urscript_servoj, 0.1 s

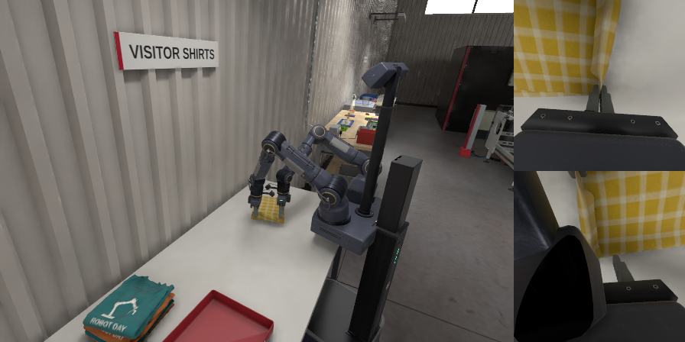R joints -31 73 23 85 -51 51 53, 366 165 68, 0 0 -100, 52 -85 0, 50. L joints 12 51 2 98 -41 34 -122, 479 256 37, 0 1 -100, -55 84 1, 3. Torso joints 588. Base. Camera -443 1265 889, 62 -68 -39, -72 -69 4
servoj([-0.5447, 1.2793, 0.4077, 1.4909, -0.8946, 0.8970, 0.9190]) # right
rq_move(140) # right
servoj([0.2101, 0.8923, 0.0424, 1.7069, -0.7238, 0.6012, -2.1286]) # left
rq_move(248) # left
set_torso([0.588])
set_base([0.000, 0.000, 0.0000])

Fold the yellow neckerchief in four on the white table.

servoj([-0.5575, 1.2919, 0.4082, 1.4956, -0.9047, 0.8798, 0.9180]) # right
rq_move(249) # left
set_base([0.000, 0.000, 0.0005])
